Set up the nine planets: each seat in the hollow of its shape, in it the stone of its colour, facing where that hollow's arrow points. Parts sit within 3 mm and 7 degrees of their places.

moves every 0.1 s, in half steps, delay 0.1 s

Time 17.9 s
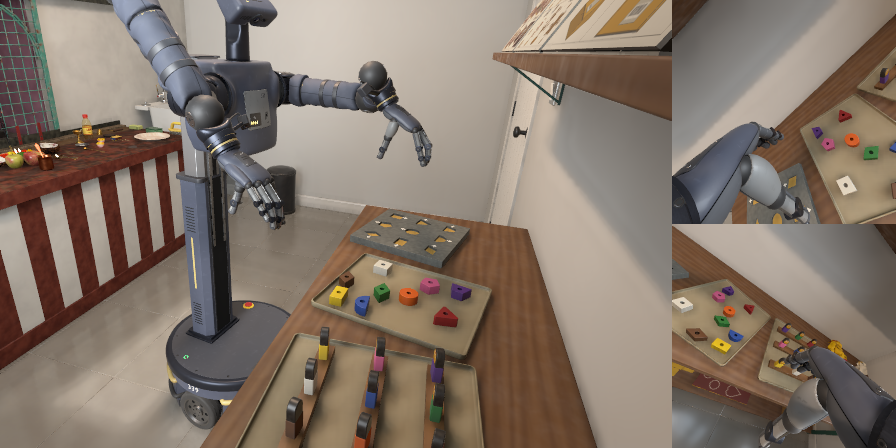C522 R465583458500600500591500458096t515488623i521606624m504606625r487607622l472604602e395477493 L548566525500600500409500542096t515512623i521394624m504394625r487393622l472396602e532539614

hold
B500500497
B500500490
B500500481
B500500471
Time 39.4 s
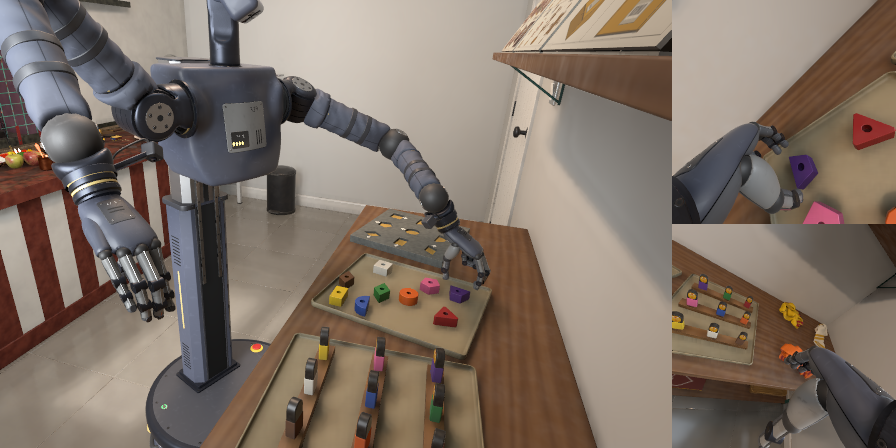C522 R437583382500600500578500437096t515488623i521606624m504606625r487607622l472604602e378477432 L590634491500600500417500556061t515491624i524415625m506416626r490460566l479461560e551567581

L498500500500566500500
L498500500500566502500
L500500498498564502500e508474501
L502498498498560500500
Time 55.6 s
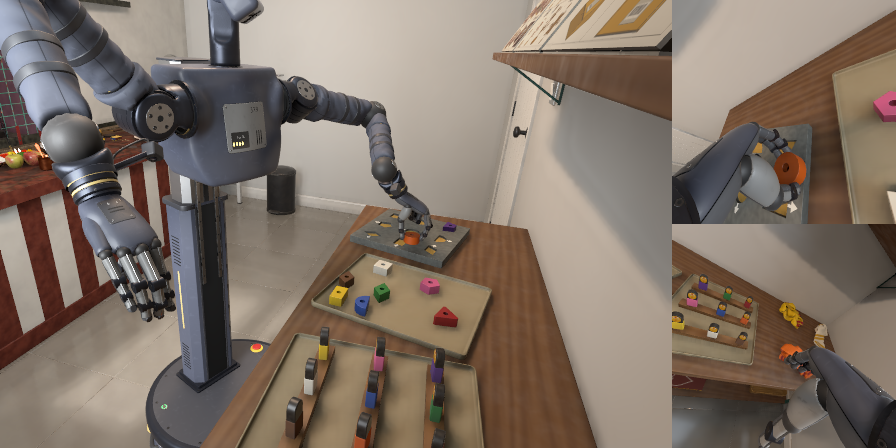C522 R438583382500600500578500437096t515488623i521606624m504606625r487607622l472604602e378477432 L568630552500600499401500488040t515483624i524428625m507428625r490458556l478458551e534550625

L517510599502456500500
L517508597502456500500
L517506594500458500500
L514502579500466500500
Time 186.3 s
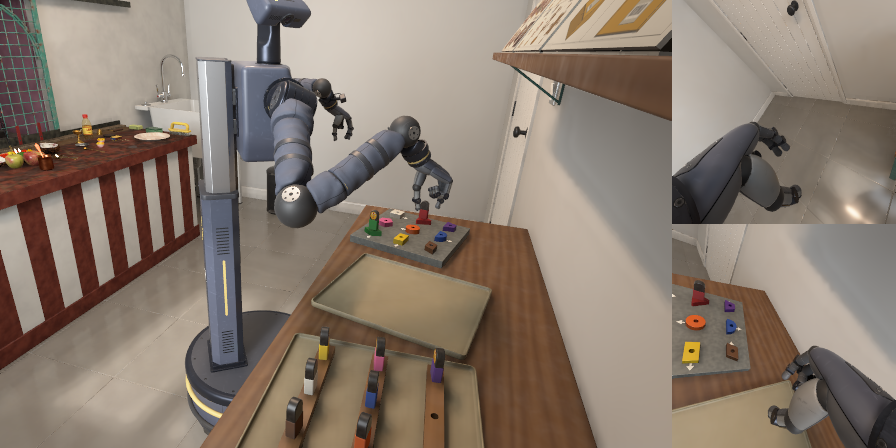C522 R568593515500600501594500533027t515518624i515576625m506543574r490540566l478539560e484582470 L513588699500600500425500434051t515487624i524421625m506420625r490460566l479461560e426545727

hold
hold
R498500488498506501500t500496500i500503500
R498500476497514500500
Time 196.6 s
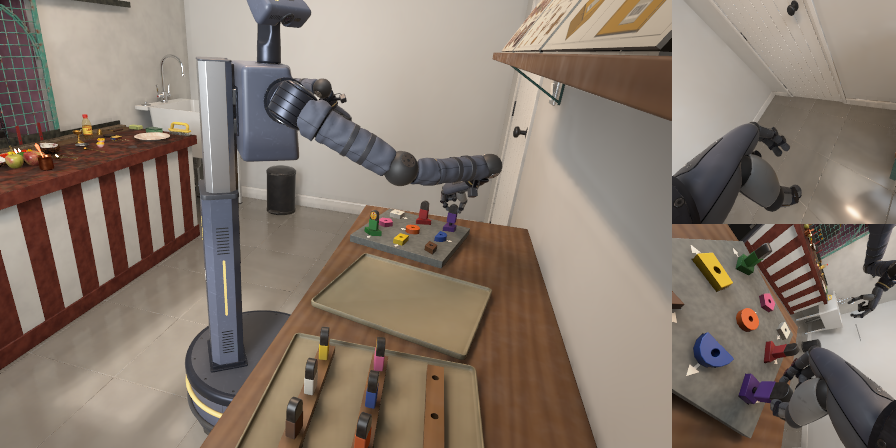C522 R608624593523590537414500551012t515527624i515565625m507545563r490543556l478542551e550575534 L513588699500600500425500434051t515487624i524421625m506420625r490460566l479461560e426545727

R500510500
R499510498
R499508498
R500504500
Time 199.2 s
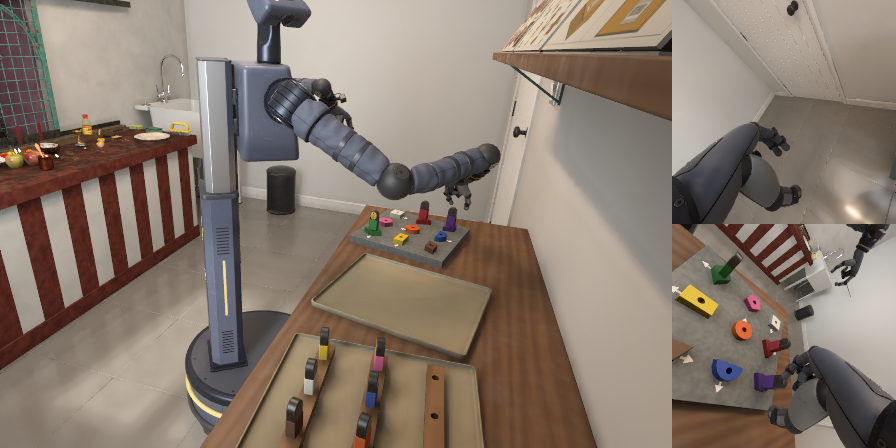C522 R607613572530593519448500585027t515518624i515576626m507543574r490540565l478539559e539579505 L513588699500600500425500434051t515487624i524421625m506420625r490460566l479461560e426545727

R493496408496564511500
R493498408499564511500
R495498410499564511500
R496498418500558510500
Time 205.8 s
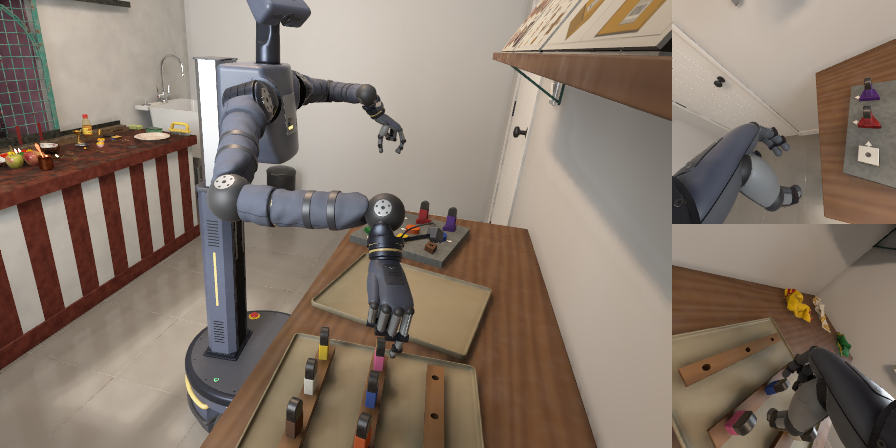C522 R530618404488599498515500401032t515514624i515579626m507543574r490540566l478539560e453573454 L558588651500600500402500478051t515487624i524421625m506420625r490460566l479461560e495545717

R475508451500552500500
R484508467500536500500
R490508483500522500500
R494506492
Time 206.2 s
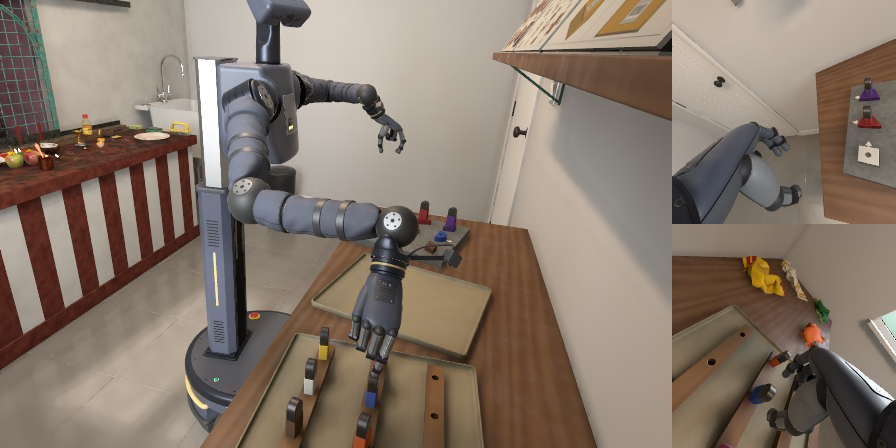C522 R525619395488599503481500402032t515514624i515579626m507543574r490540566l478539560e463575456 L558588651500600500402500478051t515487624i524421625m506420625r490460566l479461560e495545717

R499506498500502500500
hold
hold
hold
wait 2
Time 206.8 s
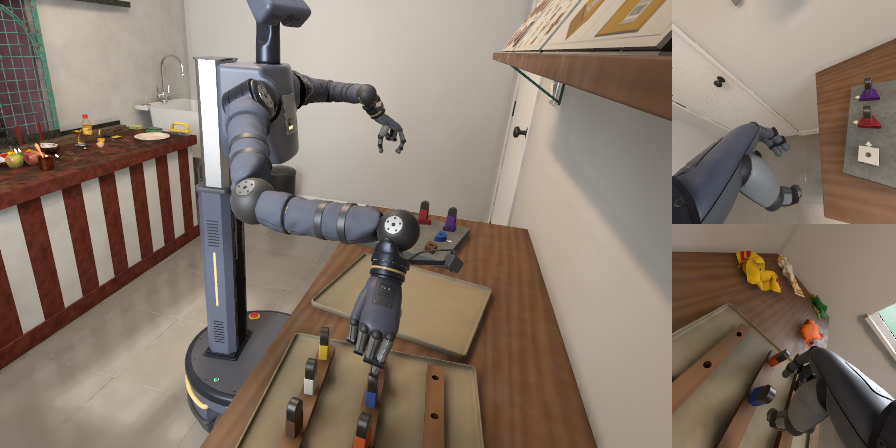C522 R525620394488599503479500402032t515514624i515579626m507543574r490540566l478539560e464575456 L558588651500600500402500478051t515487624i524421625m506420625r490460566l479461560e495545717

R501508502t500506500i500495500
R501518502
R501528502500498500500i500495500
R502532499t500504500i500494500
R500530500t500503500i500494500
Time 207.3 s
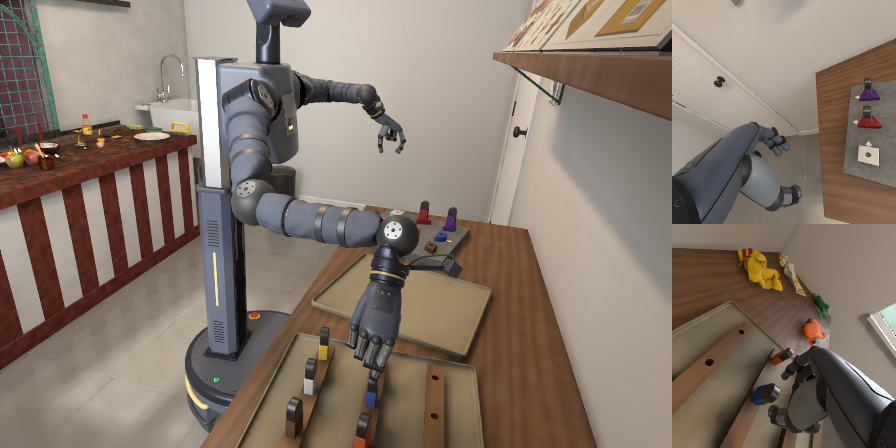C522 R525625394488599503480500402024t515520624i515574626m507543574r490540566l478539560e465577458 L558588651500600500402500478051t515487624i524421625m506420625r490460566l479461560e495545717

R500524500t500503500i500494500
R500518500t500503500i500494500
R500510500t500504500i500494500
R500504500t500504500i500494500
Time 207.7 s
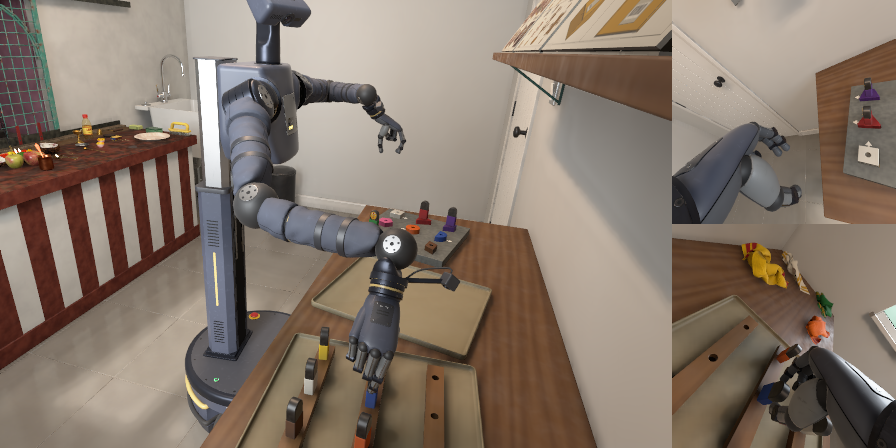C522 R525630394488599503480500402017t515523624i515567626m507543574r490540566l478539560e465579458 L558588651500600500402500478051t515487624i524421625m506420625r490460566l479461560e495545717

Rt500504500i501494500
Rt500502500i500495499
Rt500508498i501490497m500500498r500500498l501501498
Rt501514496i502485494m500500497r500500497
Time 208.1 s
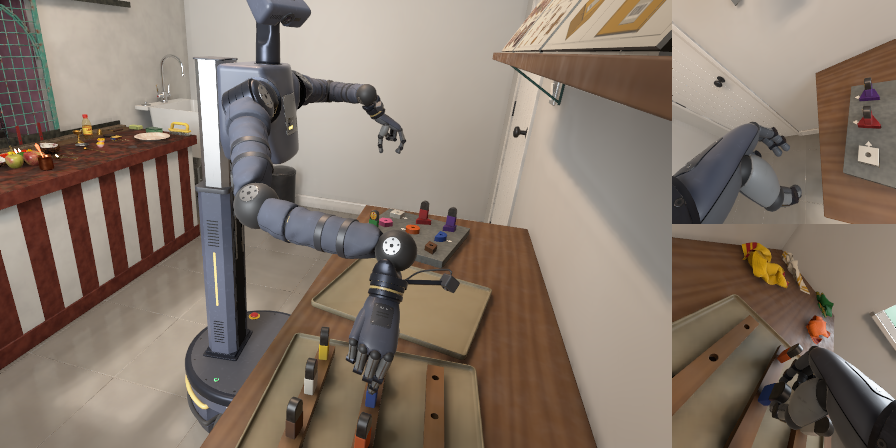C522 R525630394488599503480500402014t515525625i515564626m507543574r490540566l478539560e465579458 L558588651500600500402500478051t515487624i524421625m506420625r490460566l479461560e495545717

Rt501516496i503484495m500500497l501500497
Rt501517496i502484495m500500497r500500497l501500497
R501490502i502484495m500500497r500500497
R501478502498498501500m500500497l500500498
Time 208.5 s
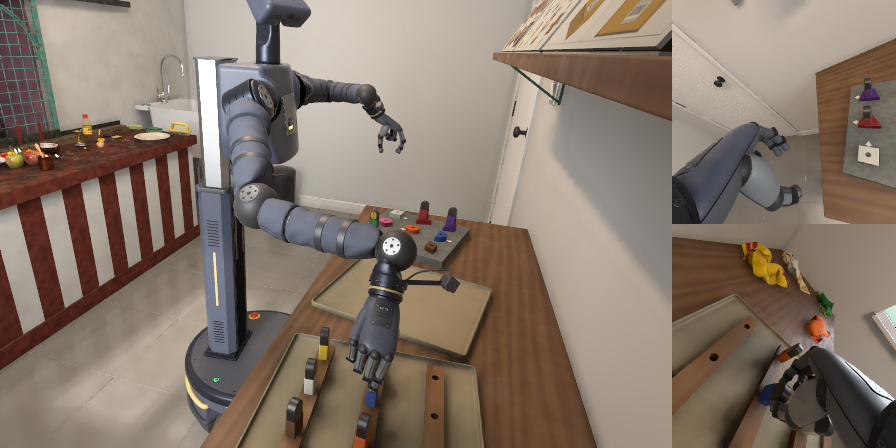C522 R525630394488599503480500402013t515526624i515563626m507543571r490540562l479539556e465578458 L558588651500600500402500478051t515487624i524421625m506420625r490460566l479461560e495545717

R501452502m500500497r500500497l500500498
R502428506500496500500
R509416523500490500500m500500497r500501497l500501498e482470481
R517418544500482500500
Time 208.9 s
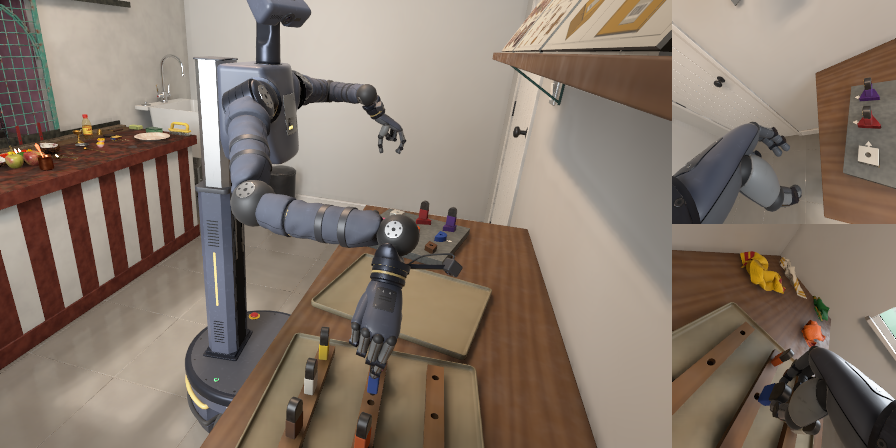C522 R525621395488599502482500402013t515526624i515563626m507543568r490540560l479540554e464576457 L558588651500600500402500478051t515487624i524421625m506420625r490460566l479461560e495545717

R526434567501470502500m500500497r500501498l500501498
R533454584503462500500
R537472596502458499500
R539488602500454500500m500501499r500501499l500501499
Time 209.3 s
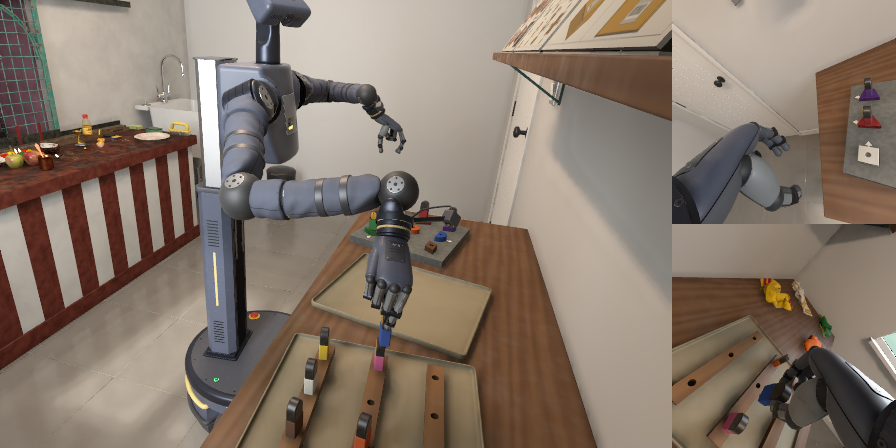C522 R532605411488599499506499400013t515526624i515563626m507543564r490541557l478541552e457572454 L558588651500600500402500478051t515487624i524421625m506420625r490460566l479461560e495545717

R539506600501454502500
R538522598503456500500
R539538595503458500500m500501499r499501499
R536546592502458499500e501522512
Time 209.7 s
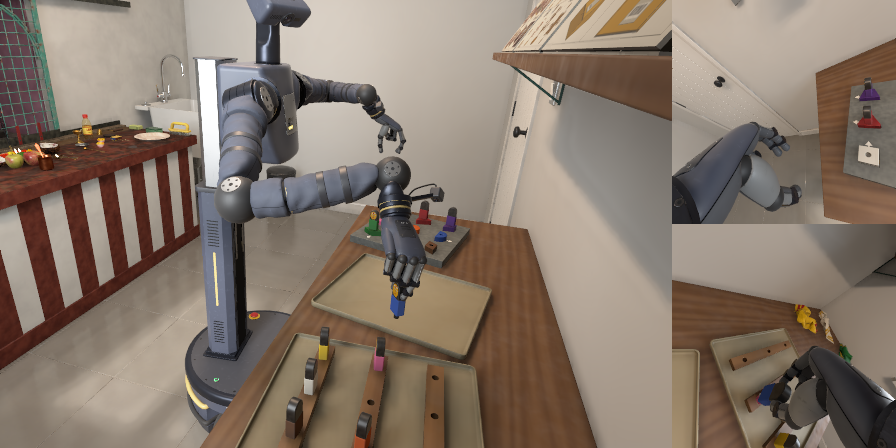C522 R540608433489599495540499408013t515526624i515563626m507544563r490542556l478542551e457577456 L558588651500600500402500478051t515487624i524421625m506420625r490460566l479461560e495545717

R538538594502458499500e504520512
R537524596500456500500e512520513
R539512600502456499500e519520513
R539504602502456499500e525518514
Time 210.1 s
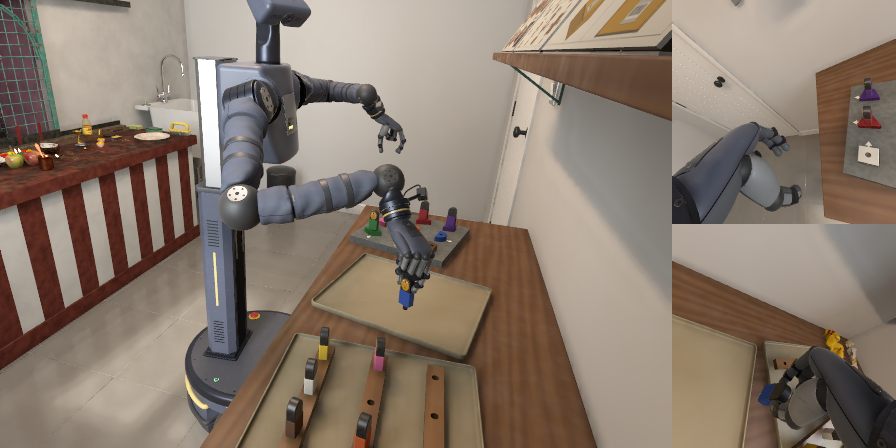C522 R548615451490599491564500423014t515526624i515563626m507545563r490543556l478542551e458580458 L558588651500600500402500478051t515487624i524421625m506420625r490460566l479461560e495545717

R538500601500454500500
R539500600500454500500
R538500601503454500500
R538498601503454500500
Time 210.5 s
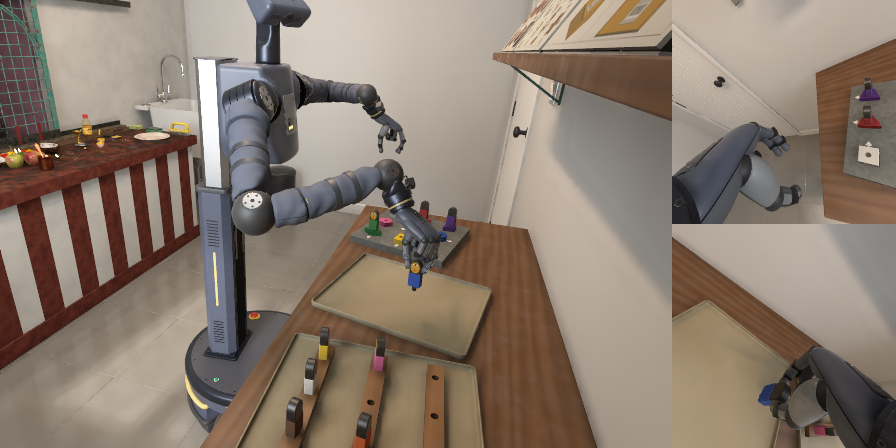C522 R557615473494599488586500450014t515526624i515563626m507545563r490543556l478542551e465584462 L558588651500600500402500478051t515487624i524421625m506420625r490460566l479461560e495545717

R539500600502456499500
R541500601502456499500
R538500601500454500500
R538500601500454500500
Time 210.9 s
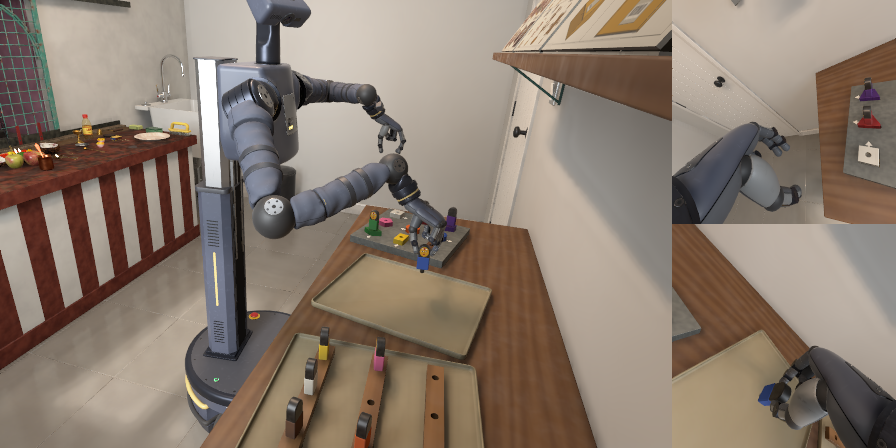C522 R566615496497599488598500482014t515526624i515563626m507545563r490543556l478542551e474588468 L558588651500600500402500478051t515487624i524421625m506420625r490460566l479461560e495545717

R539500600502454499500
R539500600502454499500
R537498599502456499500
R537498599502456499500
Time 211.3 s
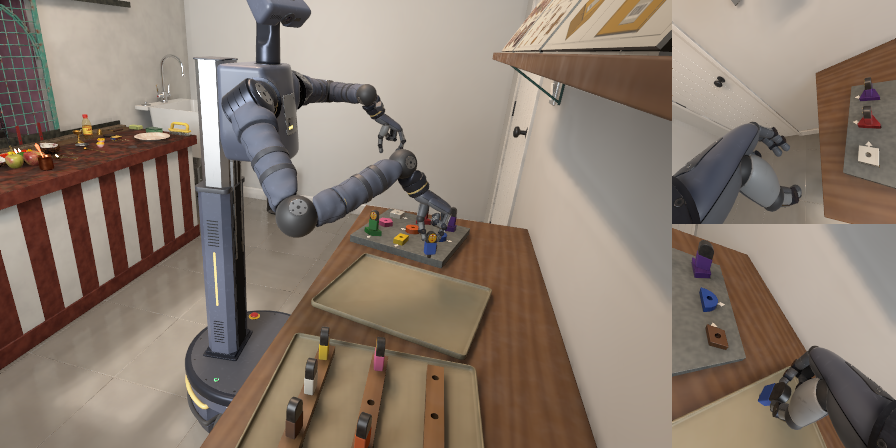C522 R576616521502599488598500522014t515526624i515563626m507545563r490543556l478542551e489590479 L558588651500600500402500478051t515487624i524421625m506420625r490460566l479461560e495545717

R539500600500454500500
R539500600500454500500
R539498600502456499500
R539498600502456499500
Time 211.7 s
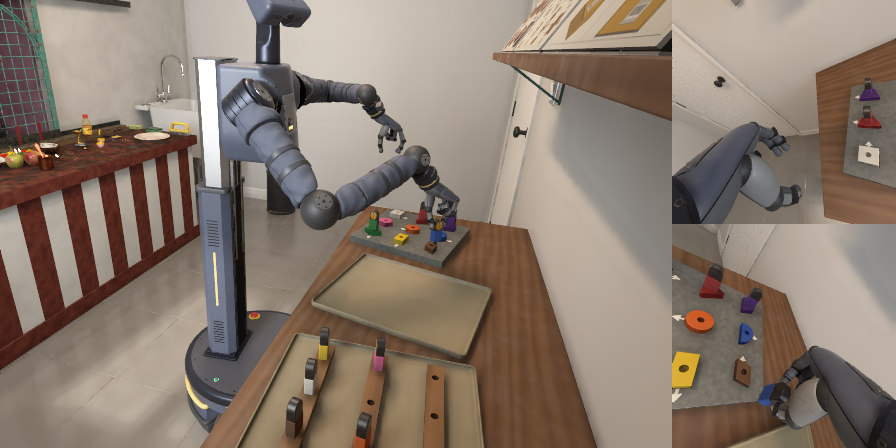C522 R584616543506599489584501554014t515526624i515563626m507545563r490543556l478542551e502588490 L558588651500600500402500478051t515487624i524421625m506420625r490460566l479461560e495545717

R538500598503456500500
R536500595502456499500
R532500583502462499500
R525500566500470500500
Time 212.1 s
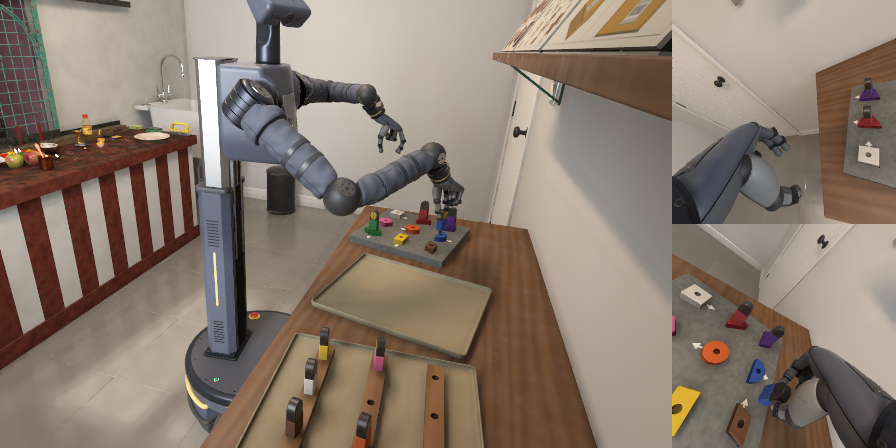C522 R593616565509599492561501579014t515526624i515563626m507545563r490543556l478542551e514583505 L558588651500600500402500478051t515487624i524421625m506420625r490460566l479461560e495545717

R516506540500480500500
R507512520502490499500
R502514506
R500510500
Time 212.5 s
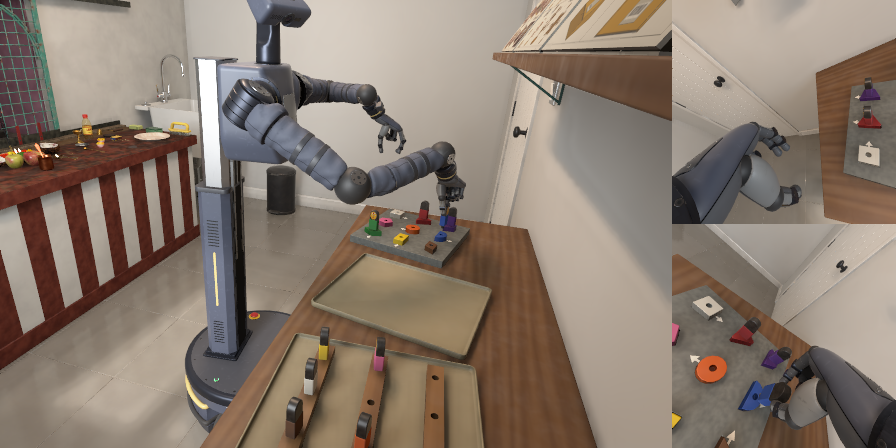C522 R596617573510599493551501586014t515526624i515563626m507545563r490543556l478542551e517582510 L558588651500600500402500478051t515487624i524421625m506420625r490460566l479461560e495545717

hold
hold
hold
hold
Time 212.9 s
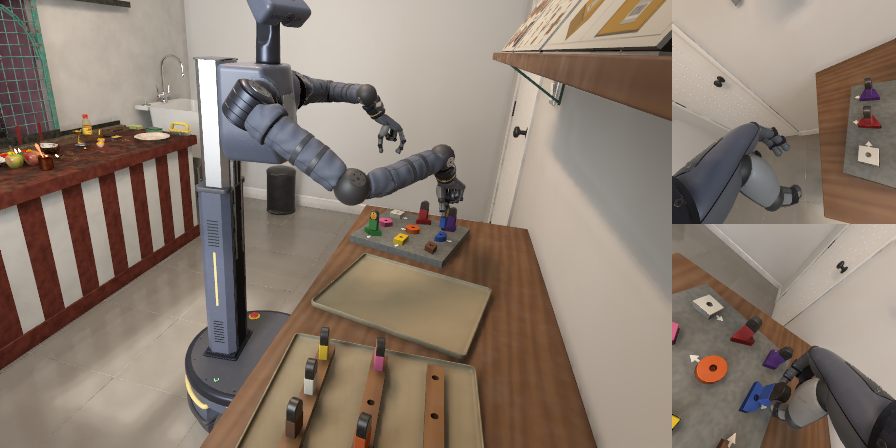C522 R596619573510599494551500586014t515526624i515563626m507545563r490543556l478542551e516582511 L558588651500600500402500478051t515487624i524421625m506420625r490460566l479461560e495545717

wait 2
R498504501500498500500
R498508501
R500512500500498500500
R500516500
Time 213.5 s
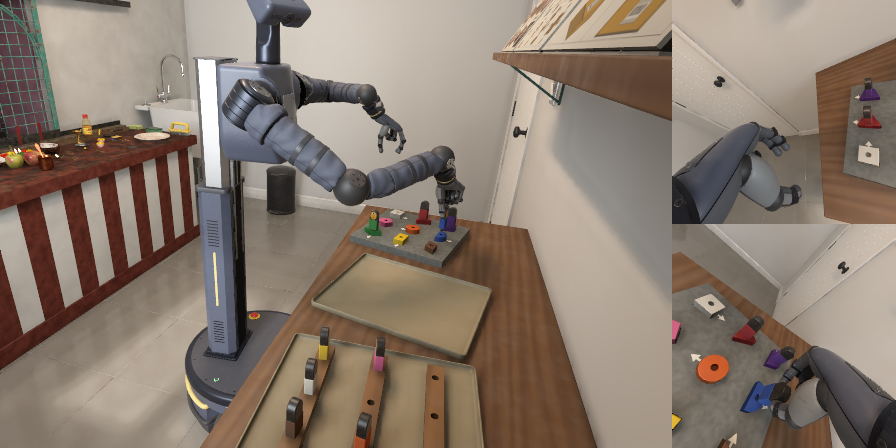C522 R596620573510599494550500587014t515526624i515563626m507545563r490543556l478542551e516583511 L558588651500600500402500478051t515487624i524421625m506420625r490460566l479461560e495545717

R500516500
R500512500
R499510498
R499512498
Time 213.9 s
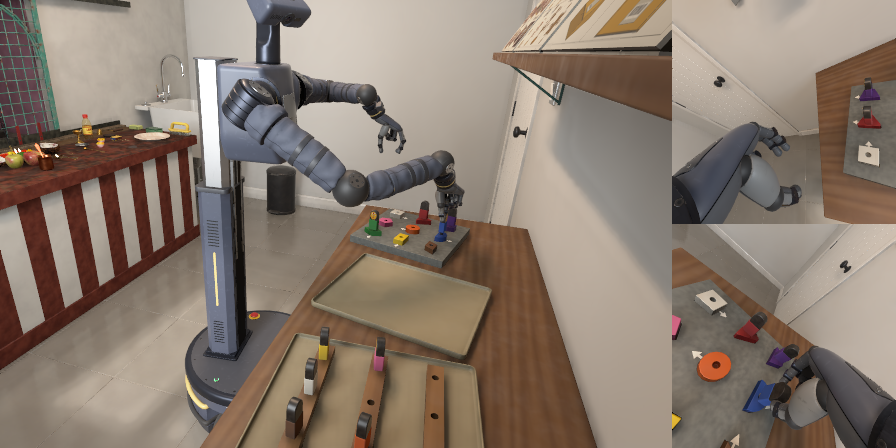C522 R596623573510599494550500587014t515526624i515563626m507545563r490543556l478542551e515584511 L558588651500600500402500478051t515487624i524421625m506420625r490460566l479461560e495545717

R500512500
R498510501
R500506500
R500504500
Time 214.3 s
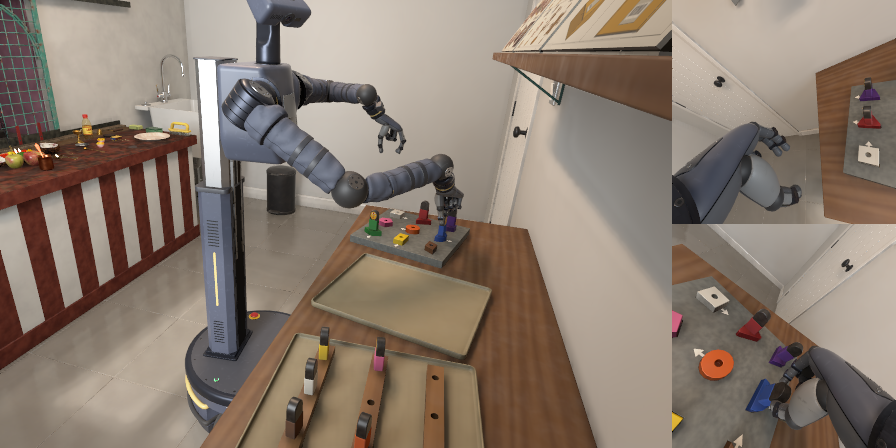C522 R596626573510599494550500587014t515526624i515563626m507545563r490543556l478542551e515585512 L558588651500600500402500478051t515487624i524421625m506420625r490460566l479461560e495545717

hold
Rt503517496
R499502498
hold
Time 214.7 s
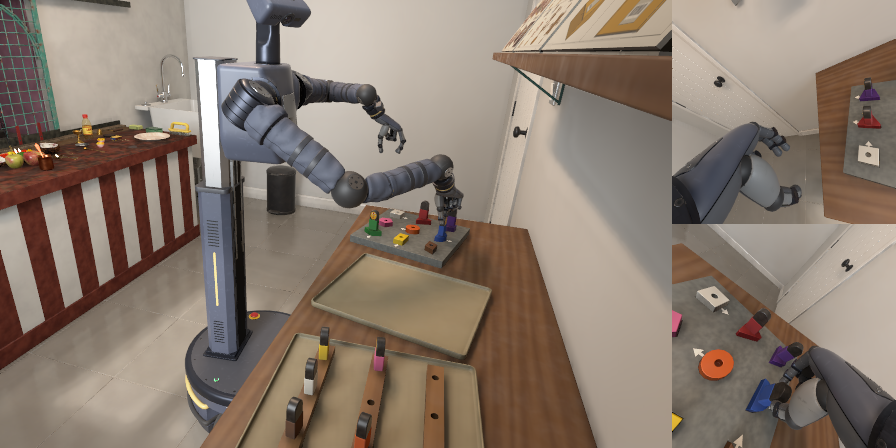C522 R596626573510599494550500587013t515526624i515563626m507545563r490543556l478542551e515585512 L558588651500600500402500478051t515487624i524421625m506420625r490460566l479461560e495545717

hold
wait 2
Rt501508498i501492498
Rt500499500i500499500
R500500500t500498500i500501500
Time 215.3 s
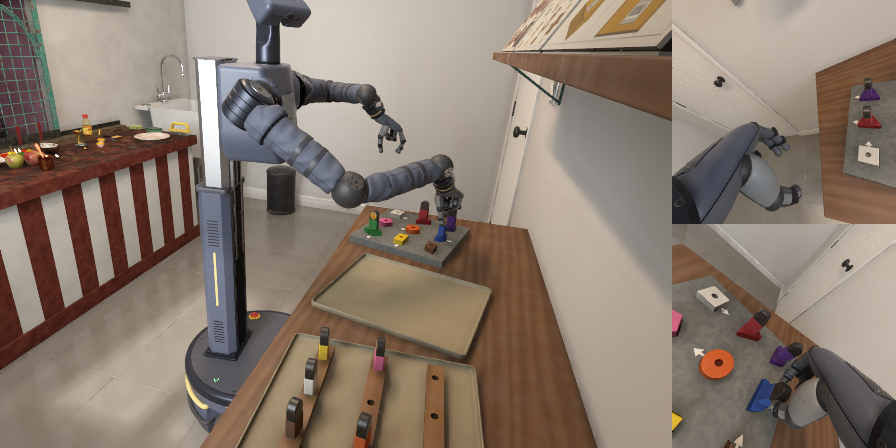C522 R596626573510599494550500587014t515525624i515564626m507545563r490543556l478542551e515585512 L558588651500600500402500478051t515487624i524421625m506420625r490460566l479461560e495545717

R500496500t500497500i500502500
R500488500t500497500i500503500
R500476500t500493500i500510499m500500502r500499502l500499501
R499460498t500490500i500514499m500499506r501497503l501497503
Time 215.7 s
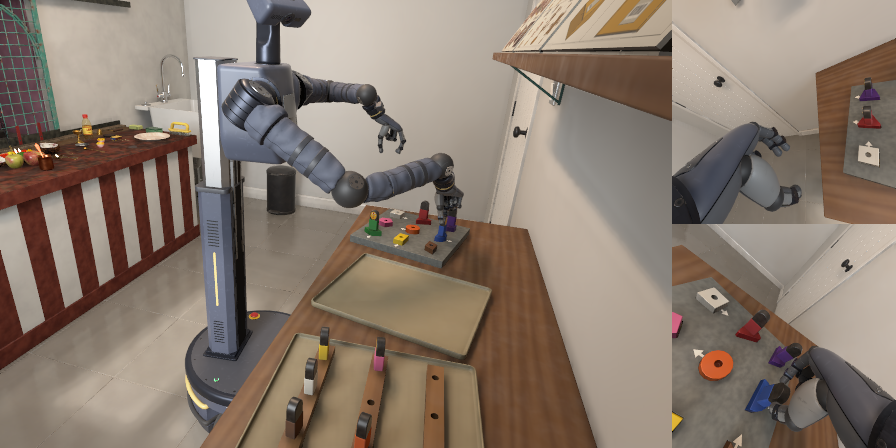C522 R596624573510599494550500587019t515522624i515567626m507545563r490543556l478542551e515584512 L558588651500600500402500478051t515487624i524421625m506420625r490460566l479461560e495545717

R498450497t500493500i500511500r500498506l500499504
R491458484500506500500m499500506r500499504l501499503e501486474
R482474468499516498500m499500506l500501504
R468486442498528497500r500500502l501499504
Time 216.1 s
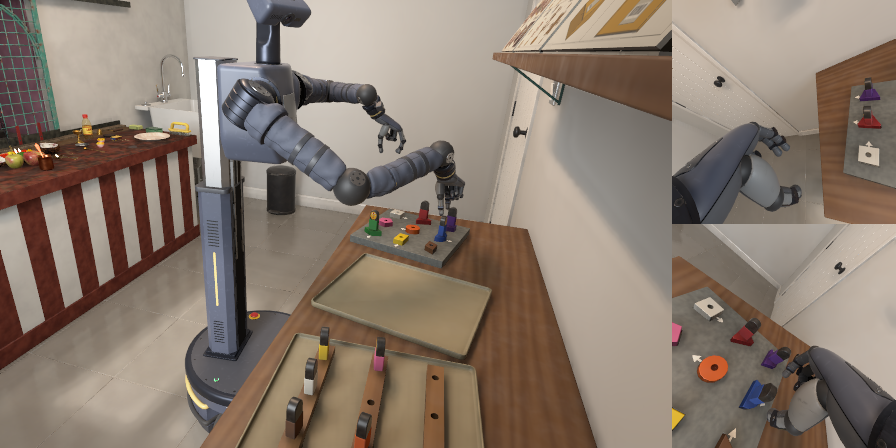C522 R594615570511599493555500584033t515514624i515580626m506544571r490540561l478540555e515582506 L558588651500600500402500478051t515487624i524421625m506420625r490460566l479461560e495545717

R456492421496538498500m500499503r500500502l501499504
R446500408496544498500r500500502
R445508402496546498500r500500502
R443510400495548496500r500500502
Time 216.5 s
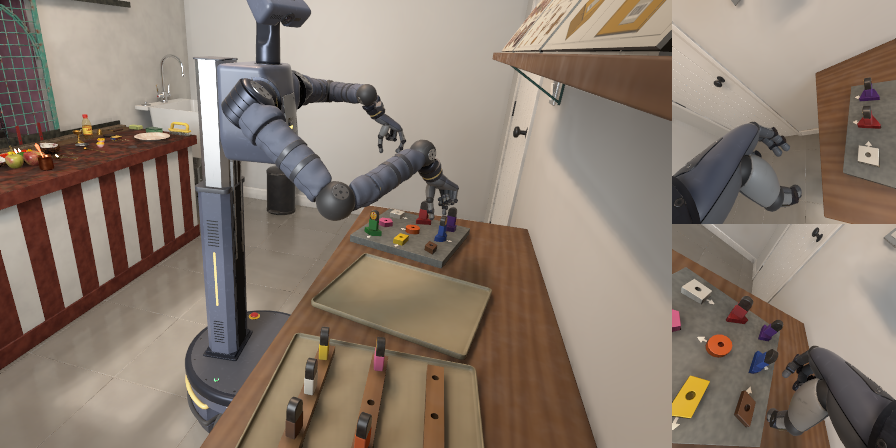C522 R583614550510599487578500562033t515514624i515580626m506543574r490540564l479539559e502588490 L558588651500600500402500478051t515487624i524421625m506420625r490460566l479461560e495545717

R443508400495550496500r500500502
R442504399494550499500
R444502398493548500500
R444500398493548500500
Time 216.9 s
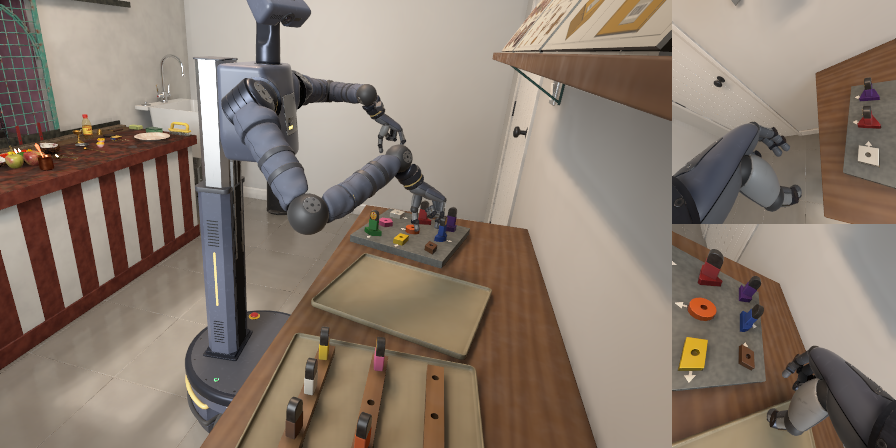C522 R572615530507598481594500534033t515514624i515580626m506543574r490540566l479539559e491590480 L558588651500600500402500478051t515487624i524421625m506420625r490460566l479461560e495545717

R445500399493550500500
R445502399493550500500
R444502398494548502500
R444500398494548502500
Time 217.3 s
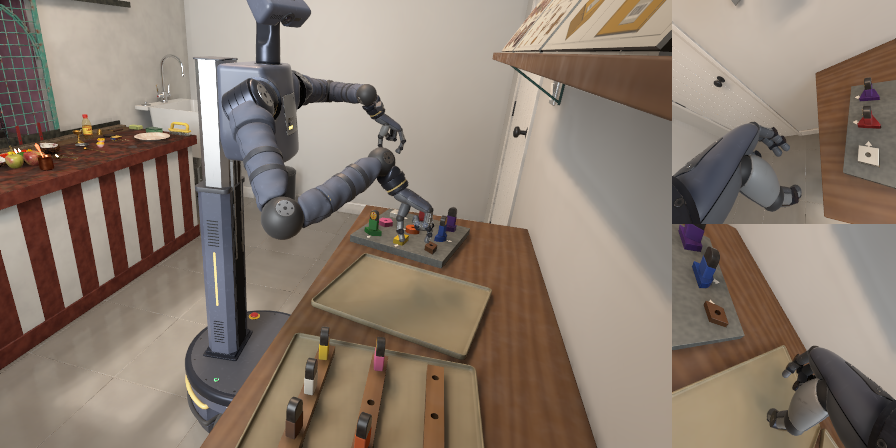C522 R557615505498597475600500492033t515514624i515580626m506543574r490540566l479539559e474589468 L558588651500600500402500478051t515487624i524421625m506420625r490460566l479461560e495545717

R445500396494550502500
R445502396492550503500e454474467
R445502396493550505500
R445500396493550505500
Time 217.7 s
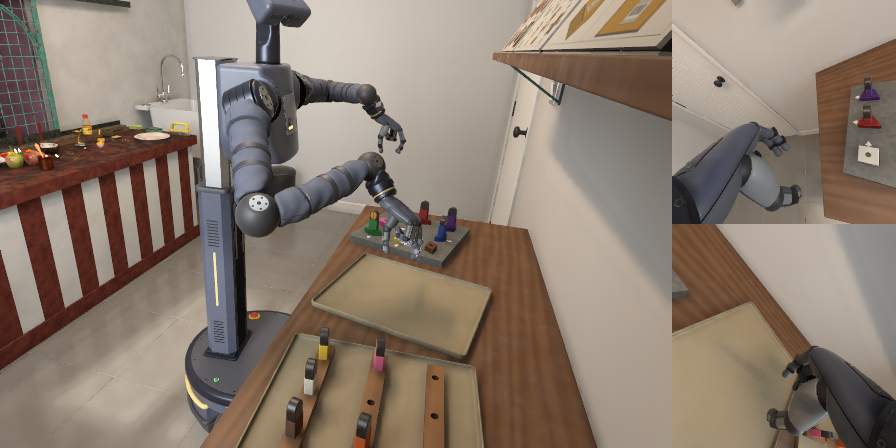C522 R545615482487596474590500456033t515514624i515580626m506543574r490540566l479539559e462584461 L558588651500600500402500478051t515487624i524421625m506420625r490460566l479461560e495545717

R445500396493550505500
R444500395495548503500
R443500396496548505500
R444500398495550506500
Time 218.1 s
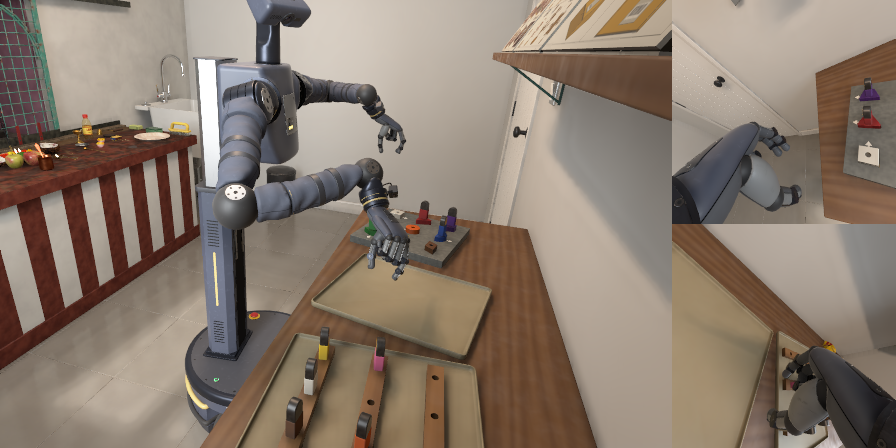C522 R533615462477595477571500429033t515514624i515580626m506543574r490540566l479539559e455579457 L558588651500600500402500478051t515487624i524421625m506420625r490460566l479461560e495545717

R445500396495550506500
R445502396496548505500e476466483
R445502396496548505500
R444504395497548507500
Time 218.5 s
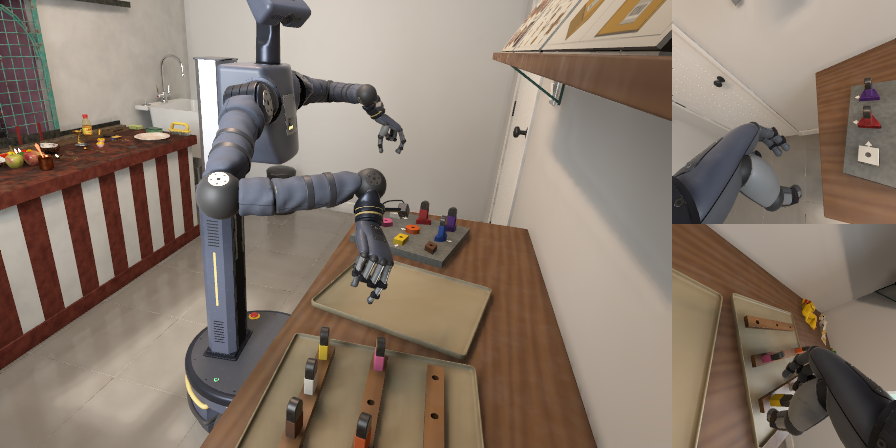C522 R521615439466593485539500408033t515514624i515580626m506543574r490540566l479539559e448572453 L558588651500600500402500478051t515487624i524421625m506420625r490460566l479461560e495545717

R444506395499548506500
R444508395499548506500
R445510399497548507500
R448512407497544507500
